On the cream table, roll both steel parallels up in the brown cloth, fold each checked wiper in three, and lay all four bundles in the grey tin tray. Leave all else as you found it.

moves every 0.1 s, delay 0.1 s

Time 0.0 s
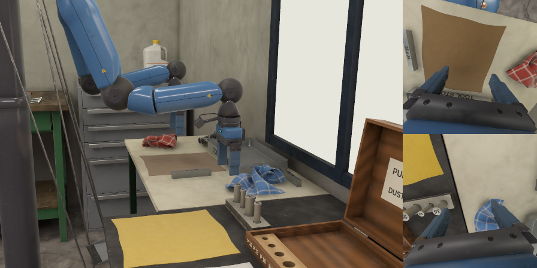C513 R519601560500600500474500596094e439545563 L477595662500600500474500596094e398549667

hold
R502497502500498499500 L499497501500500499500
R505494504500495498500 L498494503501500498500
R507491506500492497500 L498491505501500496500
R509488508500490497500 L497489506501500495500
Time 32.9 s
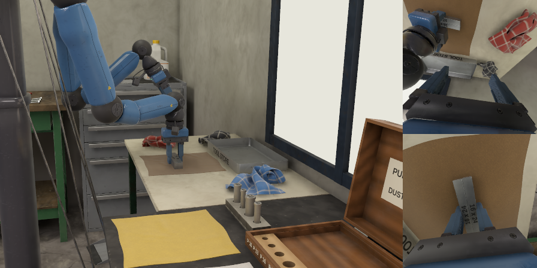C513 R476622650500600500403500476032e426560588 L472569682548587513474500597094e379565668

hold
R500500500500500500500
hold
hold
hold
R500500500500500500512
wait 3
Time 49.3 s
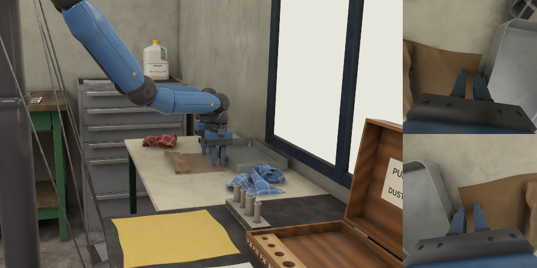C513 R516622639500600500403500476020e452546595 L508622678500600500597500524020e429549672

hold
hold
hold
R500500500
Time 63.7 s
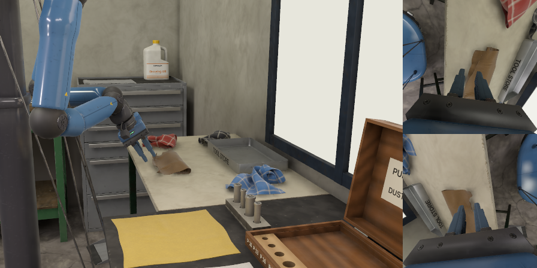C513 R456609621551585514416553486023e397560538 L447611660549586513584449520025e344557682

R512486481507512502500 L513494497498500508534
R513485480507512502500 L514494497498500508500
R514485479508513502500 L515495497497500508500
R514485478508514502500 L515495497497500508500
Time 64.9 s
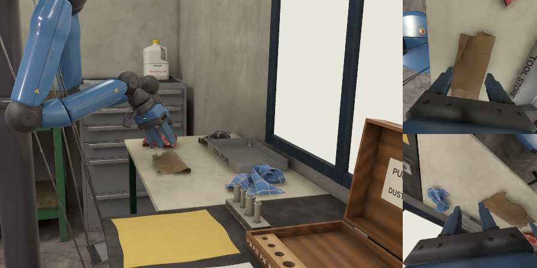C513 R473591596550586513423537552040e378558545 L464607655519598505595480523074e376565669

R516486488508515504500 L510503496499500505500
R517486489508515504500 L510503496498500504500
R517486489507515504500 L510502496498500504500
R516487490507515504500 L509502496499500504500
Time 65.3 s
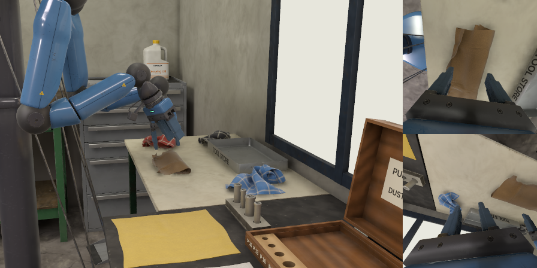C513 R481583590548587513438523575040e382561554 L469608654511599503596488524074e384564667

R516487491507514503500 L508503496499500504500
R516488491507514503500 L508503496499500504500
R515488491507513503500 L508502497499500503500
R513489492506512503500 L507502497499500503500
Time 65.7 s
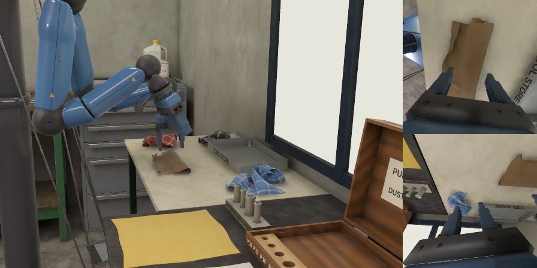C513 R488578585547588512456511589040e391563560 L473610652505600502597495524074e392564666

R512491494505511503500 L506502497499500503500
R511492495505509502500 L505502498499500502500
R508493495504507501500 L505502499499500502500
R506494496503506501500 L503501499
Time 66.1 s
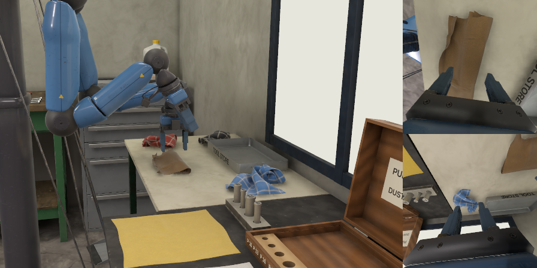C513 R493574582546588513470502595040e399564563 L476611650501600500597499524074e397563665

L501500499
hold
R500499500
hold
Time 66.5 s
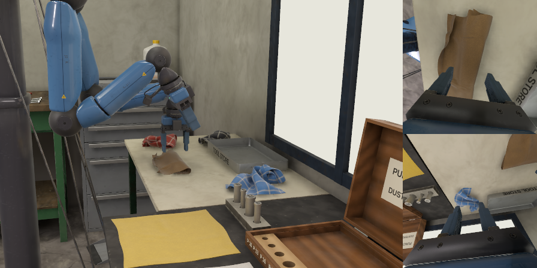C513 R494573582545588513474500596040e401564563 L476611650500600500597500524074e398562665

L500500500
L501504500
L500509500
L500512500
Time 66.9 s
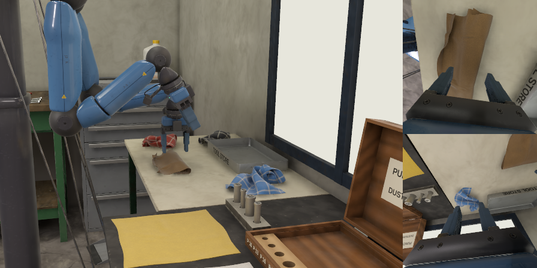C513 R494573582545588513474500596040e401564563 L476612650500600500597500524074e398562665

R499500500 L500514500
L500515500
L500514500
L500512500
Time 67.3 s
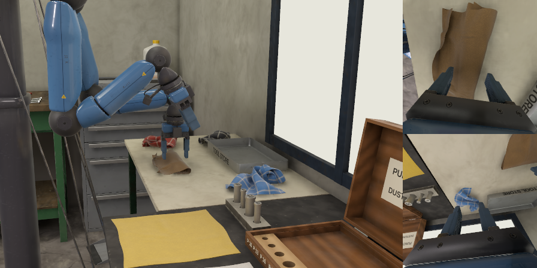C513 R494573582545588512474500596040e401564563 L476618650500600500597500524074e398563665

L500509500
L500505500
hold
hold
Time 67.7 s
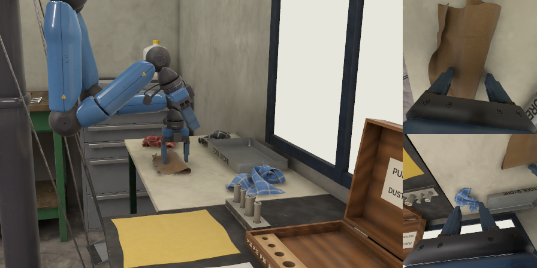C513 R494573582545588513474500596040e401564563 L476622650500600500597500524074e398563665

hold
L500499500500500501488
hold
hold
hold
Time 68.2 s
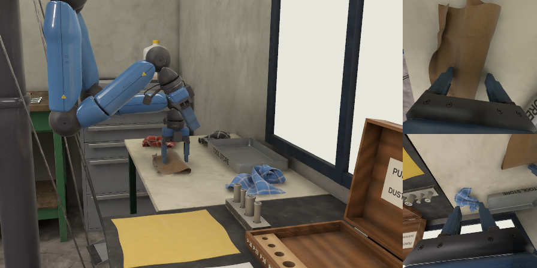C513 R494573582545588513474500596040e401564563 L477622650499600500597501524074e398562665

hold
hold
L499500500500500500488
hold
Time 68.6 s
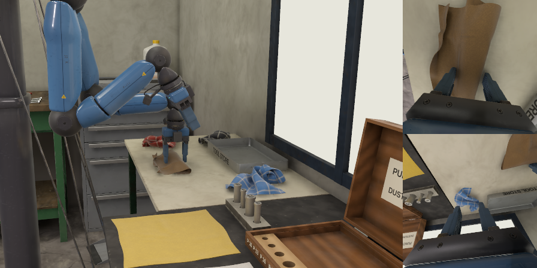C513 R494573582545588513474500596040e401564563 L476622650499600500597501524062e398562665

L500500500
hold
L500500500500500499490
L500500500500500499490
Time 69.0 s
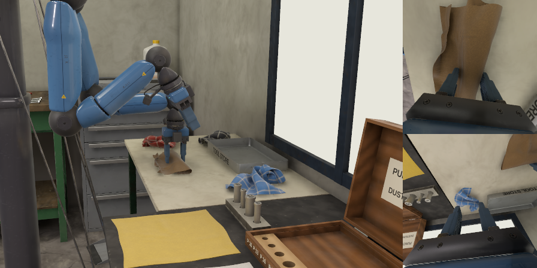C513 R494573582545588513474500596040e401564563 L476622650499600500597501524050e398562665

L500500500500500500490
L500500500500500500490
L500500500500500500490
hold
hold
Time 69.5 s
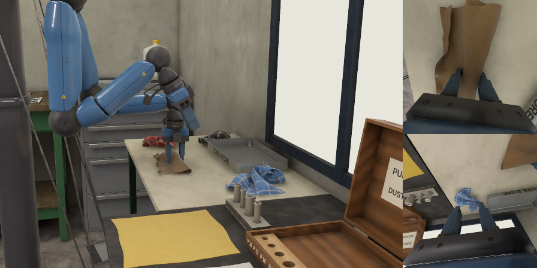C513 R494573582545588513474500596040e401564563 L476622650500600500597500524040e398563665

L499500500500500500490
L499500500500500500490
L499500500500500500490
hold
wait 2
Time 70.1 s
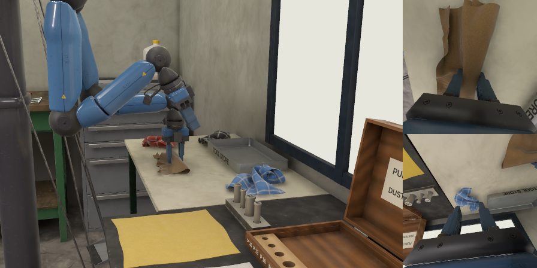C513 R494573582545588513474500596040e401564563 L476622650500600500597500524034e398563665

hold
L500495500
L500490500
L501483500
L501479499
L500474499
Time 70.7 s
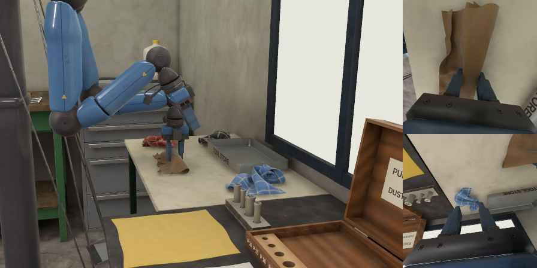C513 R494573582545588512474500596040e401564563 L476619650500600500597500524034e398563665

L500474500
L500477500
L500480500
L500483500
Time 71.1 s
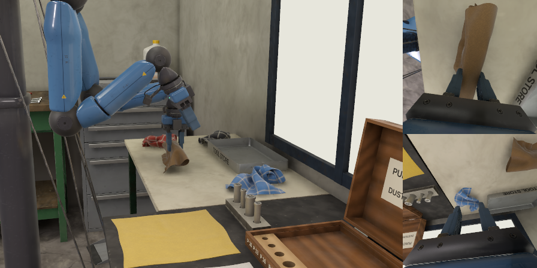C513 R494573582545588513474500596040e401564563 L476609650500600500597500524034e398562665

L499487500
L499492499
hold
hold
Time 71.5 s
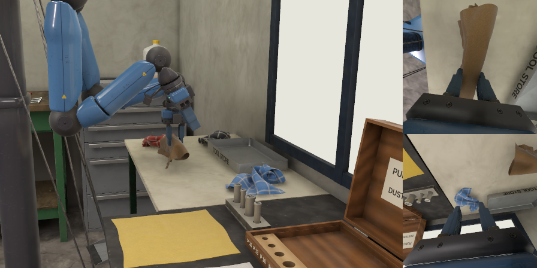C513 R494573582545588512474500596040e401564563 L476605650500600500597500524034e399562664

hold
hold
hold
L500495501499497500500
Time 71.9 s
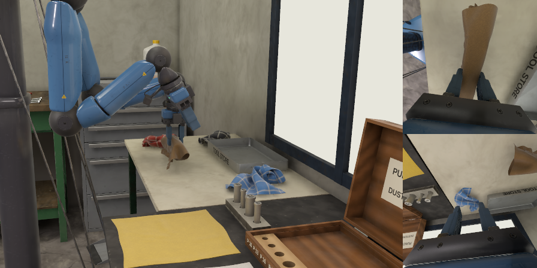C513 R494573582545588512474500596040e401564563 L476605650500600500597500524034e399562664

L501494502499493499500
L502493502500490499500
L502492502500488499500
L503491503500486498500
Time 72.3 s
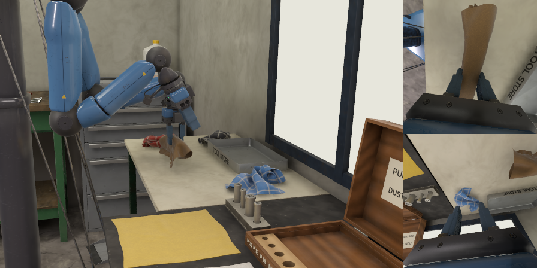C513 R494573582545588512474500596040e401564563 L477604651501600499594500533034e400562665

L503491503500485498500
L503491503500484499500
L504491504500483498500
L504491504500483498500
